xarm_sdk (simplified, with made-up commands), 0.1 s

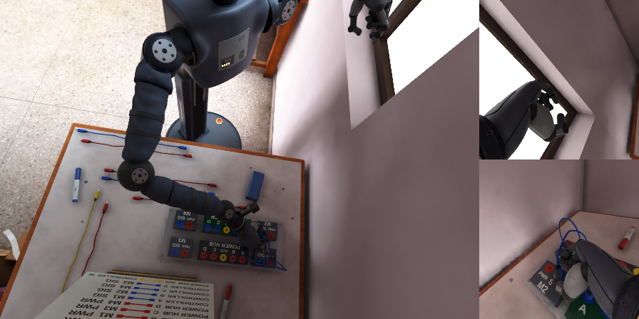R 652 -206 64, 29 64 -71, 91 -42 0, 3, tips 18 33 107, 18 56 110, 7 46 63, -10 43 56, -22 42 51. L 386 212 587, 50 0 -87, -87 0 -50, 12, tips 17 -28 106, 17 -66 108, 6 -43 74, -10 -40 66, -21 -39 60. Base. Camera 552 -450 1044, -19 34 -92, 62 77 16
right.set_servo_cartesian([652.1, -206.5, 64.2, -179.9, -44.7, 65.2])
right.set_gripper_position(28)
right.move_thumb(17.6, 32.9, 107.4)
right.move_index(18.5, 56.4, 109.8)
right.move_middle(6.6, 45.7, 62.6)
right.move_ring(-10.3, 43.3, 56.0)
right.move_little(-21.7, 41.8, 50.6)
left.set_servo_cartesian([386.3, 212.4, 587.1, -150.1, -0.1, -90.0])
left.set_gripper_position(107)
left.move_thumb(17.1, -27.8, 106.0)
left.move_index(17.3, -66.3, 108.1)
left.move_middle(6.1, -43.4, 74.5)
left.move_ring(-10.0, -40.3, 66.2)
left.move_little(-21.5, -39.2, 59.6)
base.move(0.0, 0.0, 0.0)

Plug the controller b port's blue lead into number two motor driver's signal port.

right.set_servo_cartesian([650.5, -206.5, 60.6, -180.0, -44.9, 65.1])
right.set_gripper_position(0)
right.move_thumb(19.8, 52.4, 95.4)
right.move_index(22.7, 35.8, 94.8)
right.move_middle(6.6, 45.7, 62.7)
right.move_ring(-10.4, 43.4, 56.2)
right.move_little(-21.1, 41.3, 51.0)
left.set_servo_cartesian([386.5, 212.5, 587.1, -150.0, -0.1, -90.0])
left.set_gripper_position(108)
left.move_thumb(17.1, -27.7, 106.1)
left.move_index(17.0, -66.3, 108.1)
left.move_middle(6.0, -43.1, 74.4)
left.move_ring(-10.1, -40.2, 66.6)
left.move_little(-21.0, -39.0, 60.3)
